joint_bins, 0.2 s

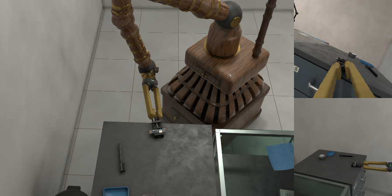R joints 16 54 143 -72 -96 132, 668 129 15, 57 82 0, 70 -49 52, 11. Camera 1306 829 1281, -41 -49 -77, -75 67 -2

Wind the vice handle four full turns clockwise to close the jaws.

128 128 128 128 128 128 48
